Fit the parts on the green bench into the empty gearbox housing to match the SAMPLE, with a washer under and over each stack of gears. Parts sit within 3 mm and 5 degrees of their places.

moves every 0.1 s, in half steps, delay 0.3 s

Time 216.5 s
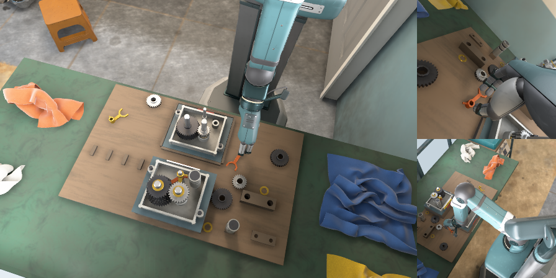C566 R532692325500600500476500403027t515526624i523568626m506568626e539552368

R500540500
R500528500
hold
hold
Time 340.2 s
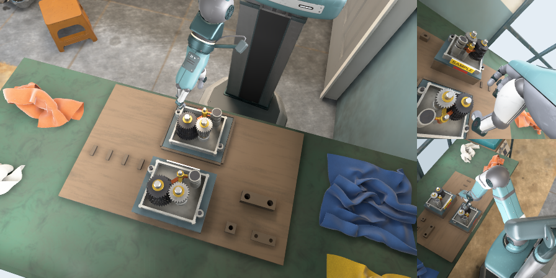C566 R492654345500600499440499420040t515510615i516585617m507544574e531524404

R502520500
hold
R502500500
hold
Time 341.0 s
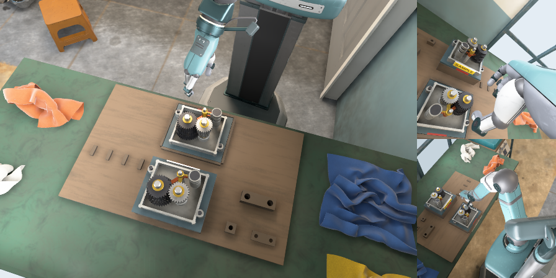C566 R497648349500600500442500419040t515510615i516585617m507544574e536519411

hold
hold
hold
hold
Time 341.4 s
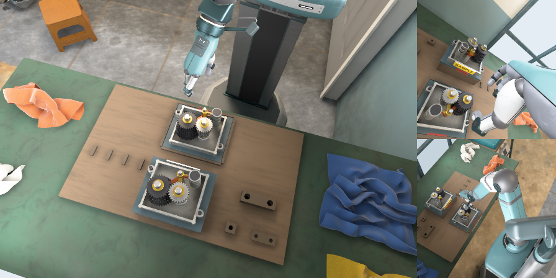C566 R497648349500600500442500419040t515510615i516585617m507544574e536519411

hold
hold
hold
hold
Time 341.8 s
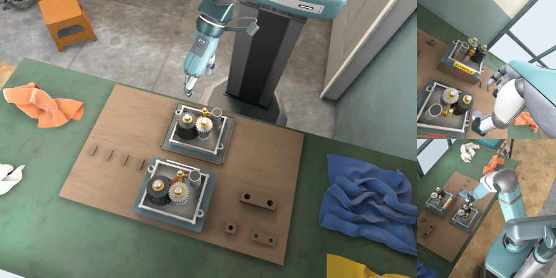C566 R497648349500600500442500419040t515510615i516585617m507544574e536519411

hold
hold
hold
hold
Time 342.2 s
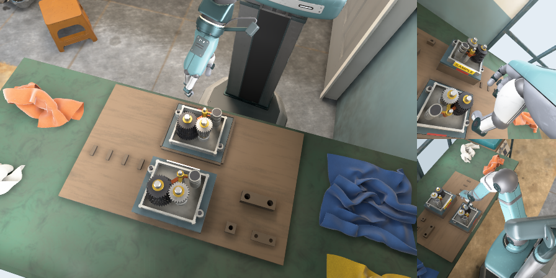C566 R497648349500600500442500419040t515510615i516585617m507544574e536519411

done
